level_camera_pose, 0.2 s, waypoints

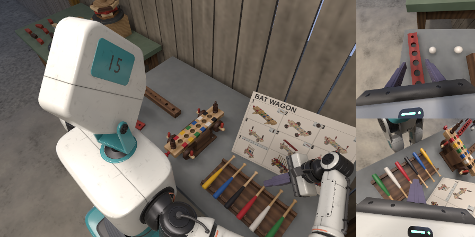R 259 836 373, -50 84 20, 2 -22 98, 0. L -411 941 878, -47 82 33, 57 0 82, 66. Base. Camera 987, -7 76 64, 100 9 0
R565709343450584520502478598000 L397735469453582533557500582066 B500500500

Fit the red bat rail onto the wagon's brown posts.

R565709343450584520503478598000 L397739469454582532557500582066
